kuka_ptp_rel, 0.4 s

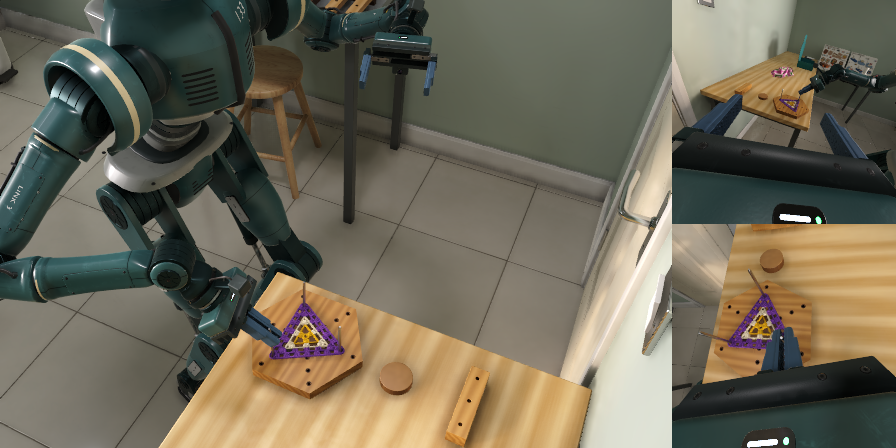R joints -6 60 -9 129 -133 55 16, 432 -269 881, 63 28 -72, 41 -91 0, 4. L joints -14 43 27 132 -64 63 -49, 355 212 1067, 41 -90 -13, -91 -41 -1, 110. Torso joints 387. Base. Camera 889 -725 1834, -40 55 -73, 81 58 0

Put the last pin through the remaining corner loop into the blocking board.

R: PTP_REL {A1 -0.35, A2 -0.50, A3 -0.44, A4 -0.62, A5 -0.60, A6 -0.81, A7 -0.43}
R: GRIP(27.8)
